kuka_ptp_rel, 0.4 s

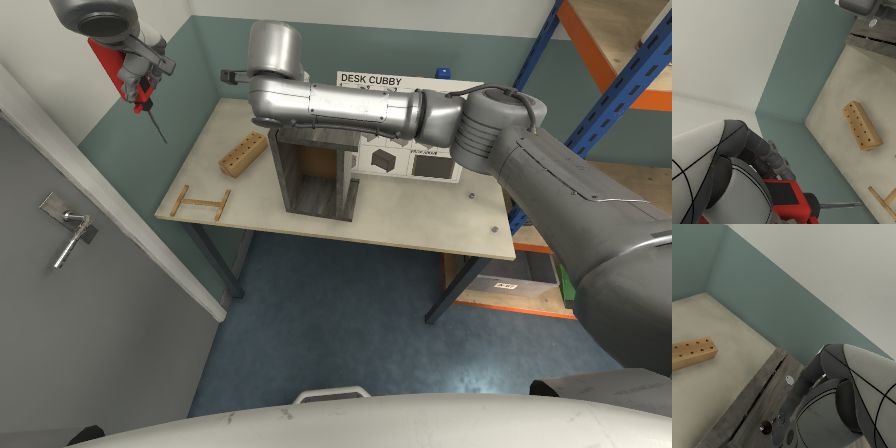R joints 71 21 -67 90 36 -92 88, 716 41 1122, 0 0 -100, 98 -18 0, 2, tips 18 38 122, 19 64 124, 7 48 70, -11 46 62. L joints 115 65 -114 102 -113 62 -135, 666 296 1250, 8 52 -85, -98 21 3, 36, tips 14 -24 134, 26 -76 136, 7 -75 135, -10 -74 131. Torso joints 887. Base. Head -5 56. Camera 129 -5 1573, 55 -5 -83, -9 -100 0

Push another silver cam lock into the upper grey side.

R: PTP_REL {A1 -0.72, A2 -0.84, A3 -0.70, A4 -1.20, A5 -0.97, A6 1.02, A7 0.24}
R: GRIP(0.0)
R: SET_thumb({thumb_x -1.0, thumb_y 0.2, thumb_z 0.6})
L: PTP_REL {A1 0.03, A2 -0.03, A3 0.01, A4 0.04, A5 0.00, A6 0.06, A7 0.05}
L: GRIP(20.3)
